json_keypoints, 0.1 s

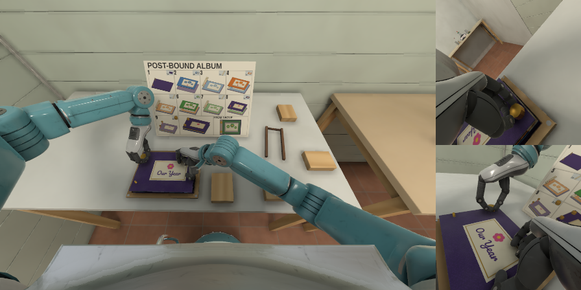R 379 133 867, -29 41 -86, 82 58 0, 32, tips 16 14 108, 16 77 107, 7 44 74. L 429 280 882, -1 -1 -100, 98 -18 0, 4, tips 7 -40 120, 24 -64 125, 6 -53 122. Base. Head 0 54. Camera 137 0 1362, 58 0 -81, 0 -100 0
{"right": {"points": [413.3, 83.5, 970.5, 357.5, 118.2, 866.8, 399.9, 148.0, 866.9], "thumb": [15.5, 13.7, 107.6], "index": [16.1, 77.0, 107.3], "middle": [6.6, 43.8, 73.7]}, "left": {"points": [429.7, 281.4, 1002.3, 440.7, 278.0, 882.2, 417.0, 282.4, 882.3], "thumb": [7.2, -39.9, 120.4], "index": [24.4, -64.5, 125.1], "middle": [5.5, -53.5, 121.5]}, "base": [0.0, 0.0, 0.000], "head": [0.001, 0.948]}

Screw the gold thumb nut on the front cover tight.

{"right": {"points": [412.7, 83.1, 967.3, 356.6, 117.2, 863.4, 399.9, 147.7, 863.5], "thumb": [13.9, 11.2, 106.6], "index": [16.1, 76.9, 107.3], "middle": [6.6, 43.8, 73.8]}, "left": {"points": [430.7, 283.8, 1002.7, 440.1, 281.2, 882.7, 420.5, 284.8, 882.7], "thumb": [19.2, -58.9, 113.3], "index": [20.4, -42.5, 117.1], "middle": [6.1, -48.3, 119.9]}}
